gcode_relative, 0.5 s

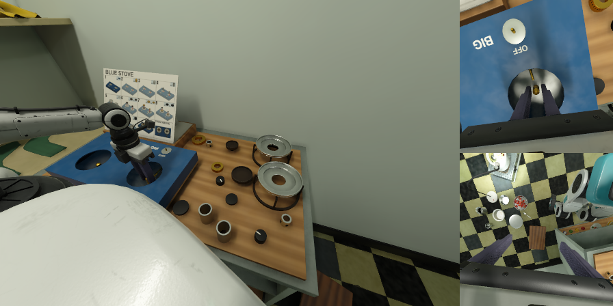R 220 -381 211, 0 0 -100, 0 100 0, 128. L 221 535 60, 0 0 -100, 24 -97 0, 27. Base. Head 40 41. Camera 134 54 517, 57 48 -66, 64 -76 0

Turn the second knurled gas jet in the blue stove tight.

T2 G91 G1 X0.0 Y0.0 Z0.0 A0.0 B0.0 C54.5 S26.6
